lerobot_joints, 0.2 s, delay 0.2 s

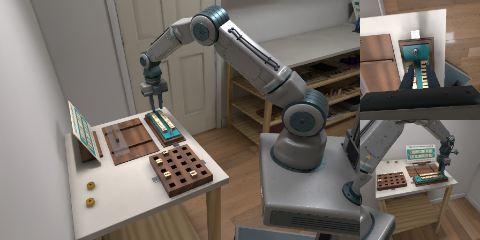R joints 17 47 -14 77 12 58 -160, 615 -266 78, 1 0 -100, -80 -59 0, 26. Torso joints 520. Base. Camera 243 714 615, 23 -83 -51, -97 -22 -8
{"j1.pos": 17.5, "j2.pos": 46.7, "j3.pos": -13.7, "j4.pos": 76.6, "j5.pos": 11.8, "j6.pos": 57.9, "j7.pos": -159.7, "grip.pos": 24, "t1.pos": 519.9, "forward.pos": 0.0, "left.pos": 0.0, "turn_left.pos": 0.0}

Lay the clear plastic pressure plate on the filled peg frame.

{"j1.pos": 9.3, "j2.pos": 49.9, "j3.pos": -14.8, "j4.pos": 68.4, "j5.pos": 12.8, "j6.pos": 63.4, "j7.pos": -151.3, "grip.pos": 26, "t1.pos": 518.8, "forward.pos": 0.0, "left.pos": 0.1, "turn_left.pos": 0.0}
